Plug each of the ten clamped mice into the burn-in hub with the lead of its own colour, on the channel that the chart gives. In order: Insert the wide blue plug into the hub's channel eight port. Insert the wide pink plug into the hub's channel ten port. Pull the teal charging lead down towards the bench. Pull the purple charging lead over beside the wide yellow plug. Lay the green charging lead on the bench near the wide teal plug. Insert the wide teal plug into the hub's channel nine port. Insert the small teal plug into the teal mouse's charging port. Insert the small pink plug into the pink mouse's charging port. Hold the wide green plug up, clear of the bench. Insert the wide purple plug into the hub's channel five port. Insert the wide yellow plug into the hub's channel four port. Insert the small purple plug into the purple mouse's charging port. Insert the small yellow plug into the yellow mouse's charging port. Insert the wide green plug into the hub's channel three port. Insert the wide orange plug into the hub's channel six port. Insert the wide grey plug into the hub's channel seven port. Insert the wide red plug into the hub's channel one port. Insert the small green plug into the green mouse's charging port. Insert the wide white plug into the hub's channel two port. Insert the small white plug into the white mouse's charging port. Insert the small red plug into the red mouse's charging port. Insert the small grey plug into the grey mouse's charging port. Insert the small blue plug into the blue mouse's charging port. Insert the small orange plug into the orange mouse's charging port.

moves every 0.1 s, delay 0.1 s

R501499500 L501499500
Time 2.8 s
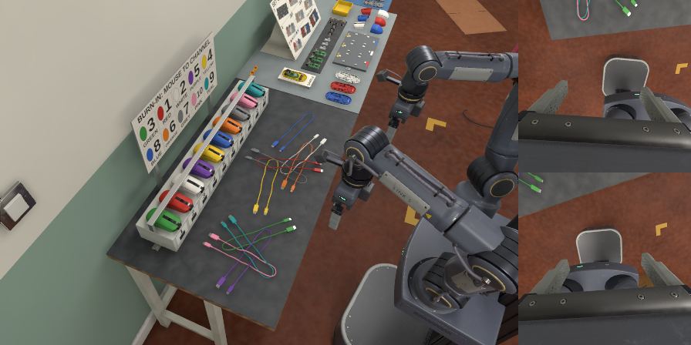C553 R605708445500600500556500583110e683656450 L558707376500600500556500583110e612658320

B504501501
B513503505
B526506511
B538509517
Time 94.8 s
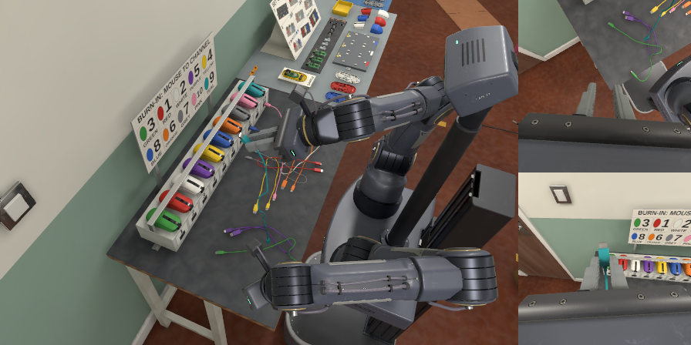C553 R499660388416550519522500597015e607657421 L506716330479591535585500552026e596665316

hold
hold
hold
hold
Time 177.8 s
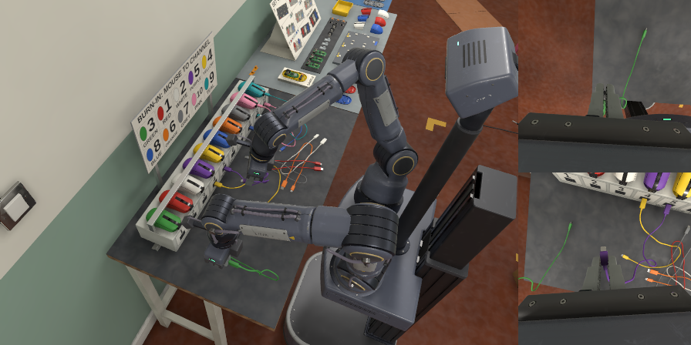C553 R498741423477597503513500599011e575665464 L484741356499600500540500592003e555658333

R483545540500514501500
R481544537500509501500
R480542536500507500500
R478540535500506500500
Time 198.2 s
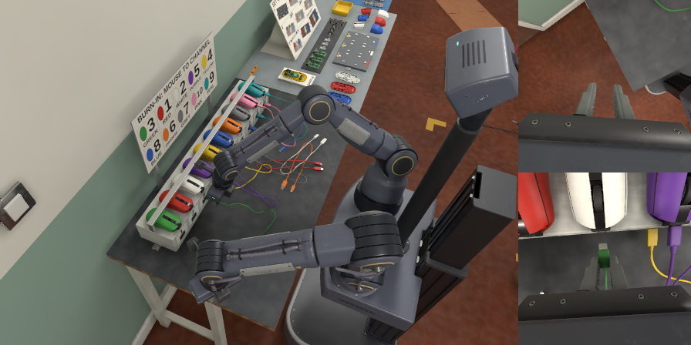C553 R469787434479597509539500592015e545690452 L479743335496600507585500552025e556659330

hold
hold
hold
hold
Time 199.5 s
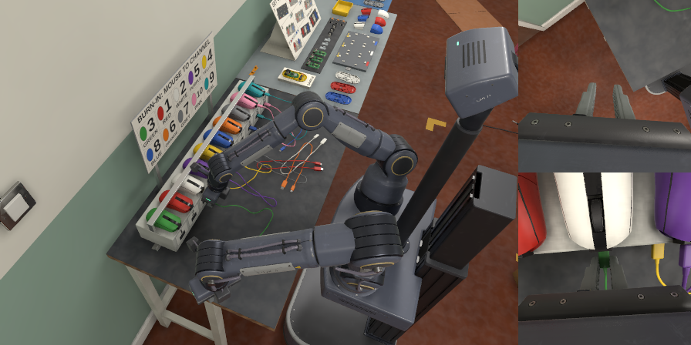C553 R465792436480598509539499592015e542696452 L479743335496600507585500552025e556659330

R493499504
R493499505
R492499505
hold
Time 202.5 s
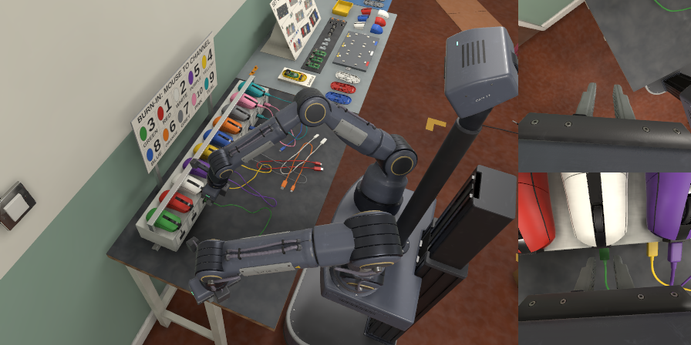C553 R466785435479597509539500592026e543693454 L479743335496600507585500552025e556659330

R526449501500491500500
R536458508500482499500
R544474517500472499500
R549491522500465500500
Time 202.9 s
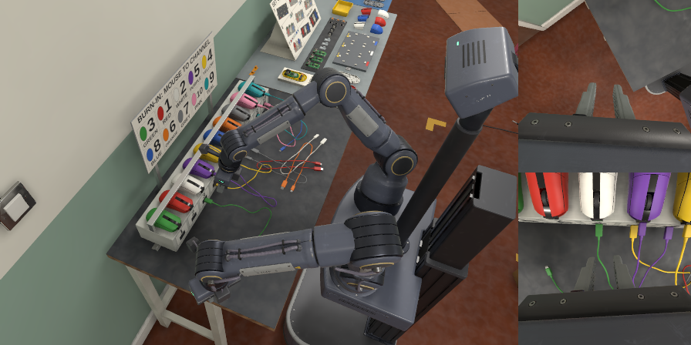C553 R477766436478597505523500597026e555679459 L479743335496600507585499552025e556659330

R551499525500461500500
R553500526500459499500
R552500525500460499500
R551500525499461499500
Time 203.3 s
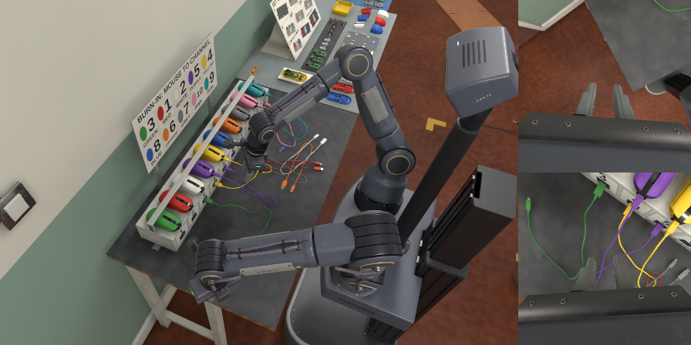C553 R498766447478597493469499595026e572671476 L479743335496600507585499552025e556659330

R551500526499461499500e541500535
R550501525500462499500e539501530
R549505524500464500500
R546511522500467500500
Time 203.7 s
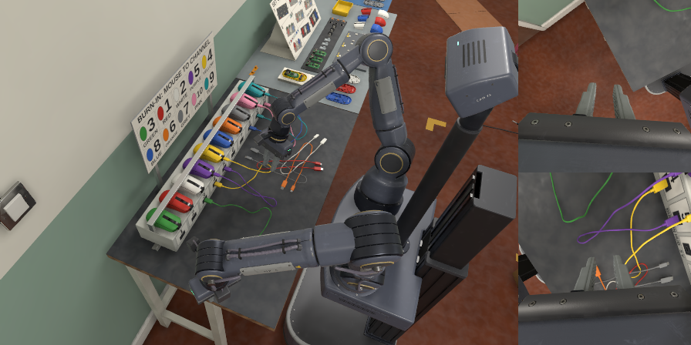C553 R518766457485597483424500565026e588670490 L479743335496600507585499552025e556659330

R535521516500477499500
R524529511500487499500
R514531506
R509528504500499500500
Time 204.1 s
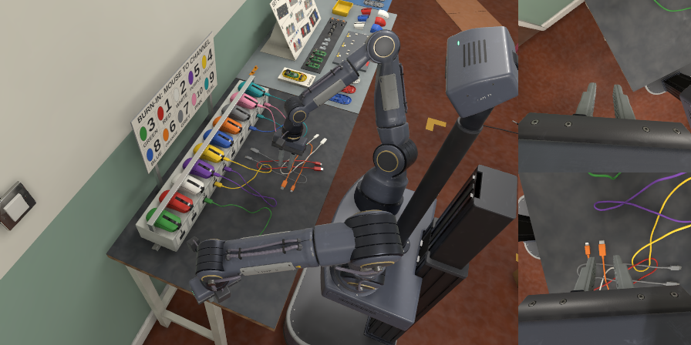C553 R531775463491597479409500541026e596672496 L479743335496600507585500552025e556659330

R507525502
R506520501
R504511501
hold
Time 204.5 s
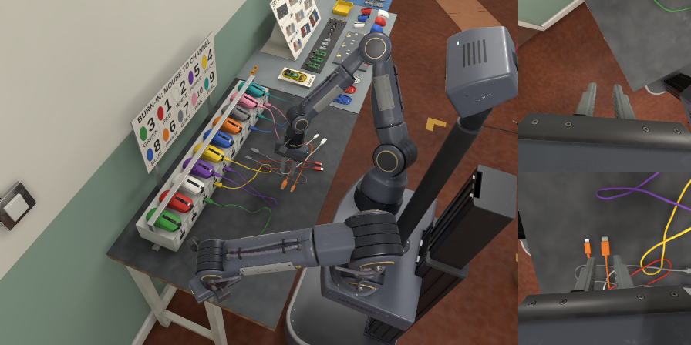C553 R533785464491597479409500541026e592675499 L479743335496600507585500552025e556659330

hold
hold
R499508499505500498500
R498517498511500496500
R497524496513500494500
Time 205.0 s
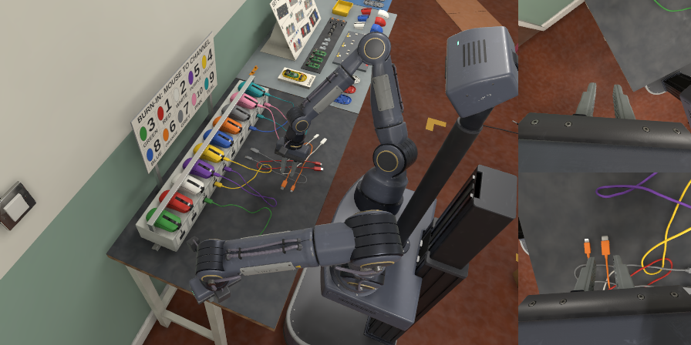C553 R533786464492598481409500541026e590675499 L480743335496600507585500552025e556659330

R497526496512501495500
R499525498507501497500
R500519499503500499500
R501510500
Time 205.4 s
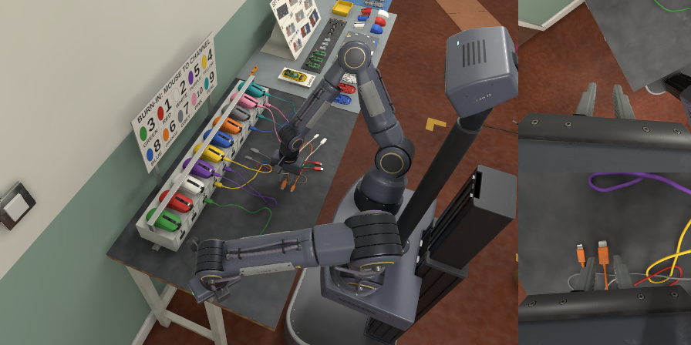C553 R532797463499600497409500541026e575678492 L479743335496600507585500552025e556659330

hold
R501500500
R501500500500500500474
hold
hold
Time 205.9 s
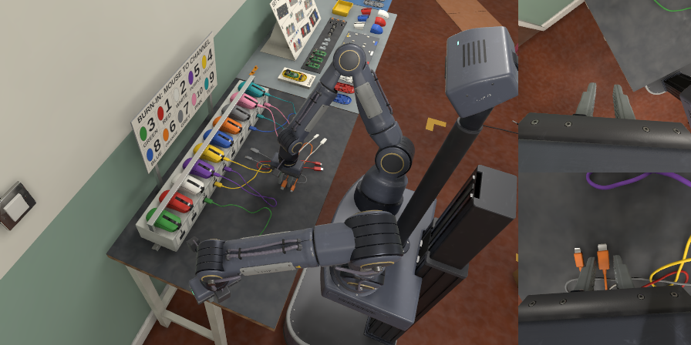C553 R532799463499600497409500541026e573680492 L479743335496600507585500552025e556659330

hold
hold
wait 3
R502488502
R503474505
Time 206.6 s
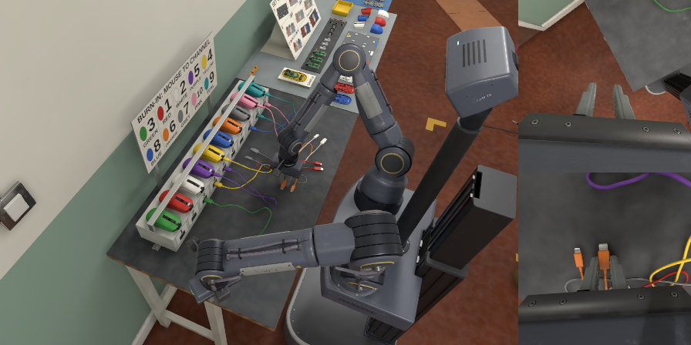C553 R532799463499600497409500541015e573680492 L479743335496600507585500552025e556659330

R499457506
R493447506500501500500
R486440506500504500500
R481442506499509500500
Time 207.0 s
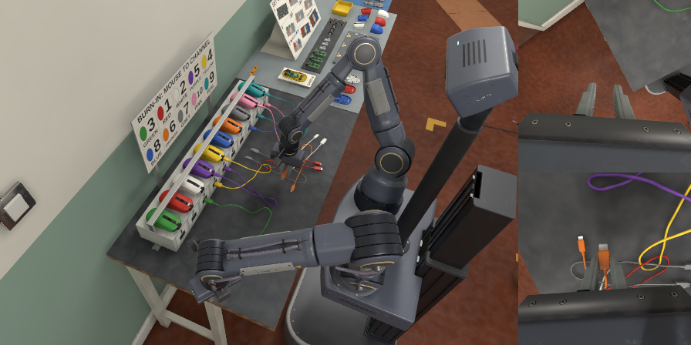C553 R531784465499600497409500541015e584673491 L480743335496600507585500552025e556659330

R476456507497522502500
R474478508496533503500
R471491510496541504500
R472497512497542504500
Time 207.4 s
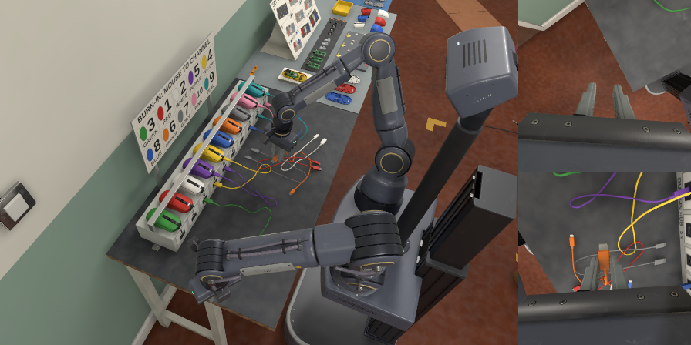C553 R521766468495600495424500565015e589669489 L480743335496600507585500552025e556659330

R473499514498541505500e490503498
R473499518498541505500
R472500523499541506500
R473501526500540506500
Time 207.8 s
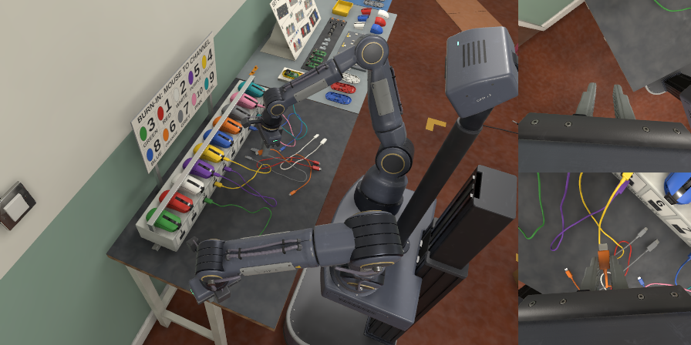C553 R509766473487599496474500596015e585670487 L479743335496600507585500552025e556659330

R472506528501539506500
R474512526501534505500
R480522520501524503500
R487529512501513502500
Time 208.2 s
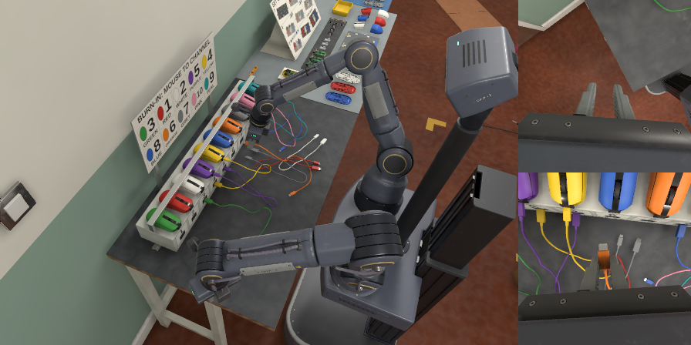C553 R498769484480598506527500596015e577672484 L479743335496600507585500552025e556659330

R494531505500505501500
R496529503
R497528503
R497528502
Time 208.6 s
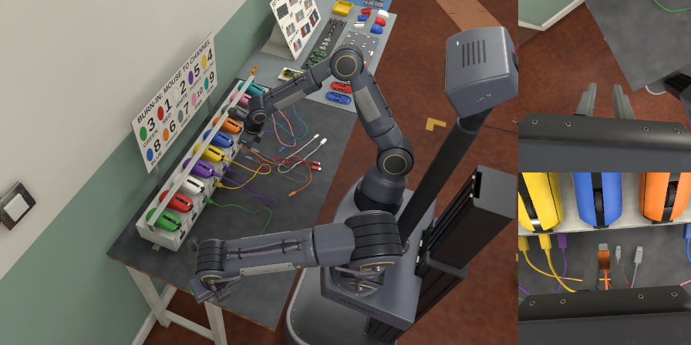C553 R493781487480598509538500592015e569677484 L479743335496600507585500552025e556659330

R498525501
R498521501
R499512501
hold
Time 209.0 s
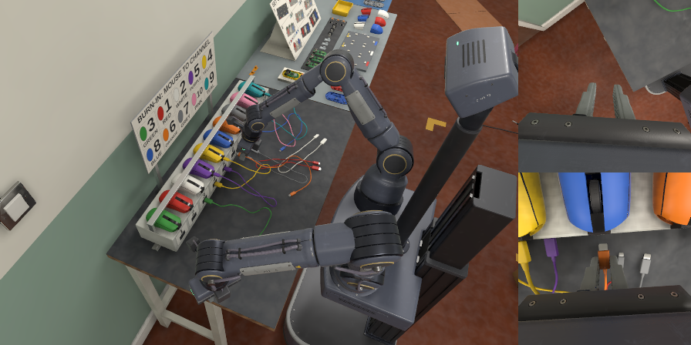C553 R492791488480598508538500592015e563683485 L479743335496600507585500552025e556659330

hold
R502499500
R501499500
R498500501
R495500502
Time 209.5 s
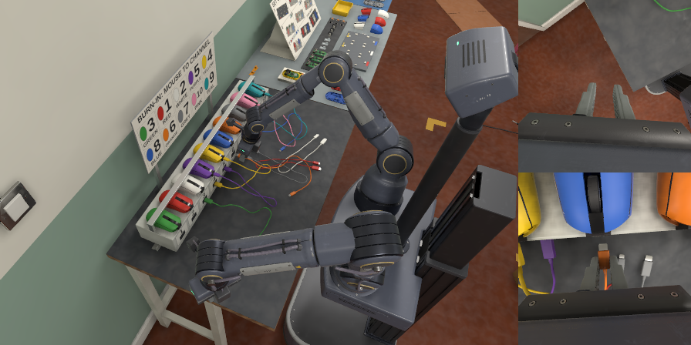C553 R492793488480598509538500592015e563683485 L479743335496600507585500552025e556659330

R495500503
R495499503
R496499502
R496499502
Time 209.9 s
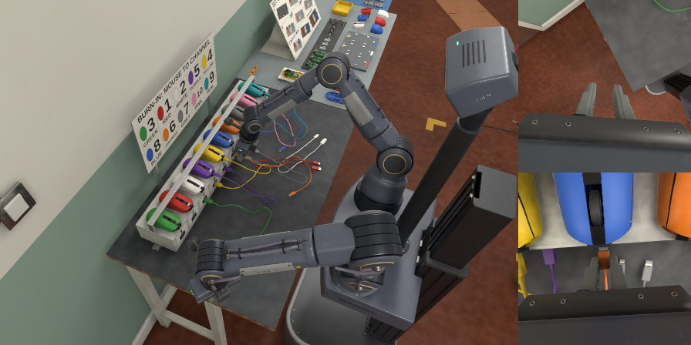C553 R489793489480598508538500592015e561685485 L479743335496600507585500552025e556659330

R495499503
R494499503
R493499504
R493499504
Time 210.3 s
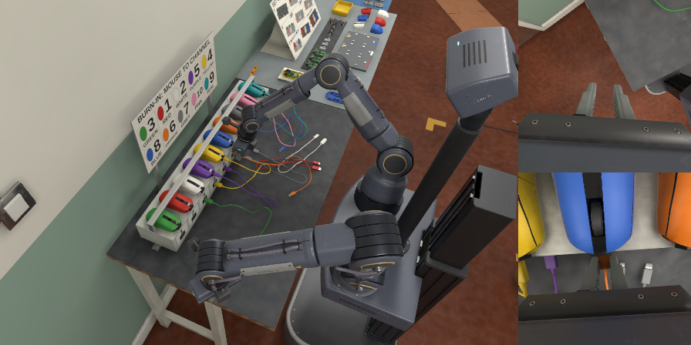C553 R488793490480598508538500592015e560686486 L480743335496600507585500552025e556659330

R492500504
R493500504
R495500503501500502500
R495500502
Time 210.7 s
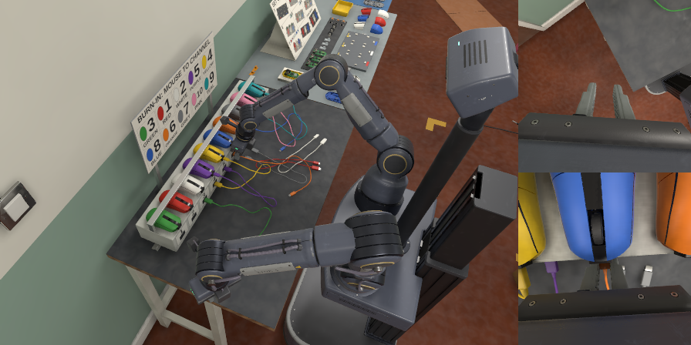C553 R487793490481598508538500592015e560687486 L480743335496600507585500552025e556659330

R499500501
R502500499
R503499499
hold
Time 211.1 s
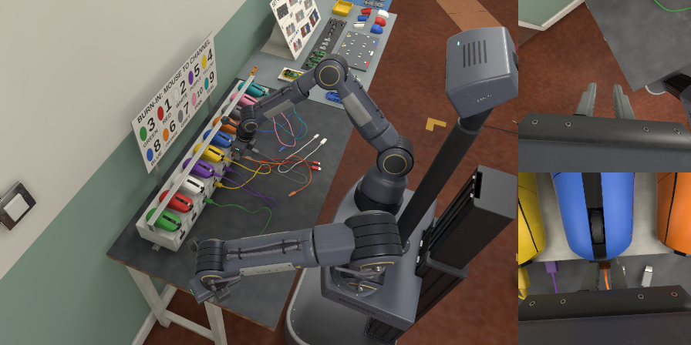C553 R487793490479597509538500592015e560686485 L479743335496600507585500552025e556659330

R503499499
hold
R501499500
hold
hold
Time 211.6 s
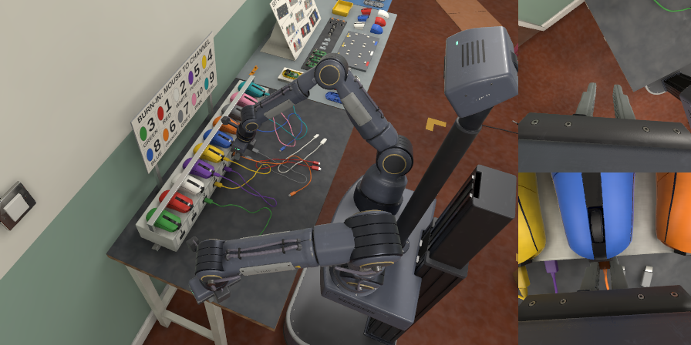C553 R487793490479597509538500592015e560686485 L479743335496600507585500552025e556659330

hold
R502499500500500500511
hold
hold
hold
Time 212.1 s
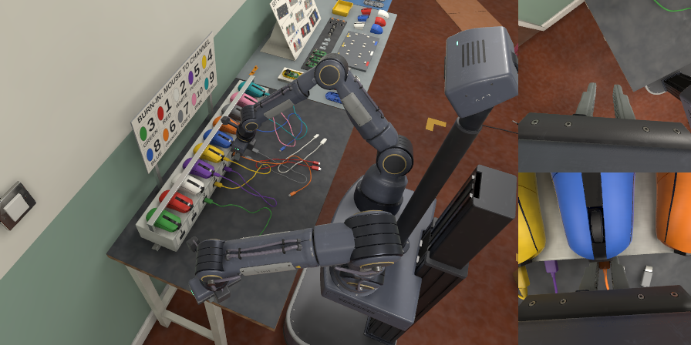C553 R487793490479597509538500592025e560686485 L479743335496600507585500552025e556659330

R501499500
R506493498
R512484496500501500500
R523474500500504500500
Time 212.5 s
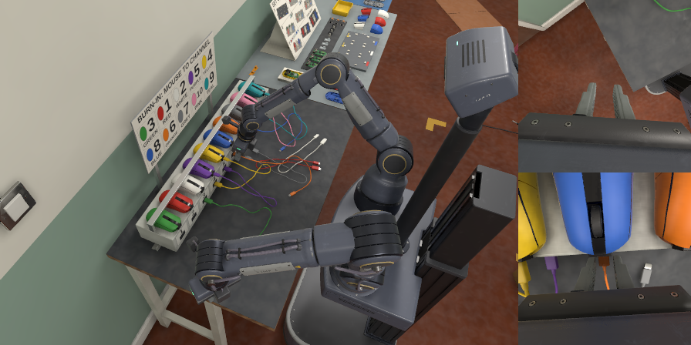C553 R488791490479597509538500592026e561685485 L479743335496600507585500552025e556659330

R532470508500508500500
R536479521499513500500
R534493530499516500500
R526506528500513499500
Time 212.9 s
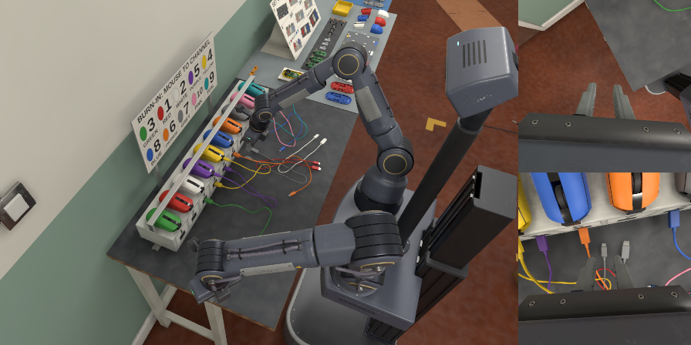C553 R500782495480597511550500587026e572676485 L480743335496600507585500552025e556659330

R517511518500508499500
R508509507500504500500
hold
R501500500
